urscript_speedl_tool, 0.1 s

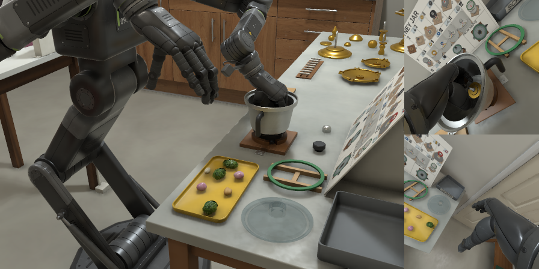R -43 265 694, 0 100 0, 90 0 -44, 96, tips 15 -12 123, 21 106 124, 4 106 125, -13 107 122, -28 104 102. L 177 518 1089, 4 100 5, -87 1 49, 30, tips 14 -15 124, 16 -78 126, 6 -44 74, -10 -41 66, -21 -39 60. Base. Camera 584, -1 46 89, 100 3 0

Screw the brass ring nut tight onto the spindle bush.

speedl(in_tool([-0.004, 0.000, 0.001, 0.00, 0.00, 0.00]), a=5) # right
rq_move(0) # right
set_thumb([0.000, 0.000, 0.000]) # right
set_index([0.000, 0.000, 0.000]) # right
set_middle([0.000, 0.000, 0.000]) # right
set_ring([0.000, 0.000, 0.000]) # right
set_little([0.000, 0.000, 0.000]) # right
speedl(in_tool([0.004, -0.003, 0.001, -0.08, 0.00, -1.28]), a=5) # left
rq_move(176) # left
set_thumb([0.000, 0.000, 0.000]) # left
set_index([0.000, 0.000, 0.000]) # left
set_middle([0.000, 0.000, 0.000]) # left
set_ring([0.000, 0.000, 0.000]) # left
set_little([0.000, 0.000, 0.000]) # left
set_base([0.000, 0.000, 0.00])
